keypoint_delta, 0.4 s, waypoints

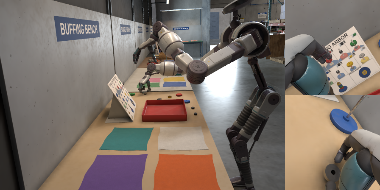R -7 568 2365, 1 100 1, -77 1 -64, 30, tips 24 23 134, 24 93 136, 9 54 90. L 11 210 1861, 0 100 0, 100 0 -9, 119, tips 22 14 152, 30 -130 154, 6 -130 154. Base. Camera 586, -1 24 97, 100 5 0

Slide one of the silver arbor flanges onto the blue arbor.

R500495500496501497503501503t500500500i500500499m500501503 L500500500 B500500500
